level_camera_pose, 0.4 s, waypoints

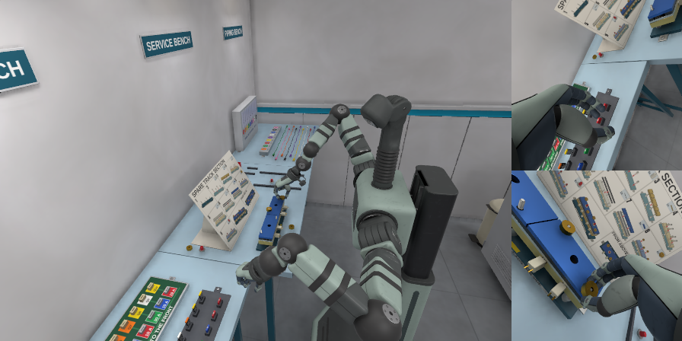R 84 757 1108, 0 100 -1, -99 0 14, 16, tips 11 24 104, 20 54 105, 5 52 105, -9 35 48. L -53 690 553, 0 100 0, 76 0 -65, 24, tips 13 -21 104, 19 -57 105, 5 -57 105, -8 -34 55. Base. Camera 842, -3 48 88, 100 6 0
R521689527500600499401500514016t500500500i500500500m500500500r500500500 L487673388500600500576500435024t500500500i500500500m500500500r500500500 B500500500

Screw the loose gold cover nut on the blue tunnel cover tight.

R521689527500600500440501580001t505522492i498488496m500491496 Lt499501500m500500499 B501500500
